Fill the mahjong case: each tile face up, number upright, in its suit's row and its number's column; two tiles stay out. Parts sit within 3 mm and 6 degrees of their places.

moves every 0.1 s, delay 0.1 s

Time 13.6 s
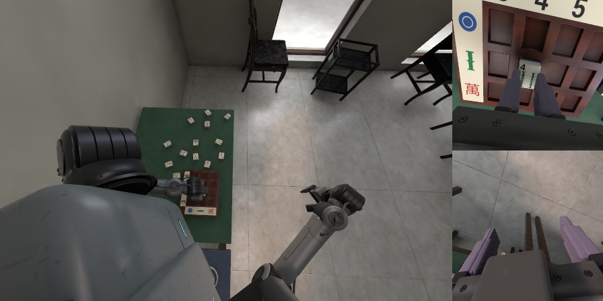C569 R597680256500600500551500414094e534641193 L467718270500600500504500600015e384625269 E559569

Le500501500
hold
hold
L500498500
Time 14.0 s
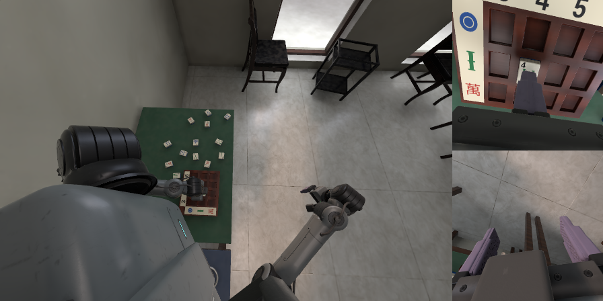C569 R597680256500600500551500414094e534641193 L467718270500600499504501600000e384626269 E559569

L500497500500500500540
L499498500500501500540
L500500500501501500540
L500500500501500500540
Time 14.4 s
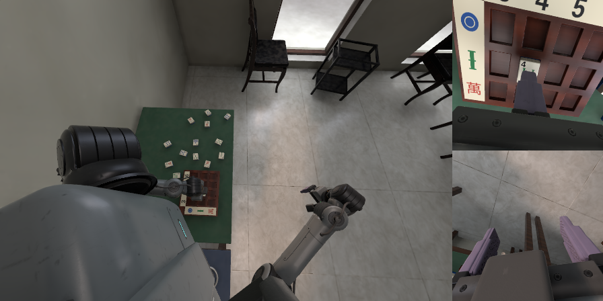C569 R597680256500600500551500414094e534641193 L466717270500600499505501600000e384625270 E559569

L500500501500500500540
L500500500499500500528
hold
hold
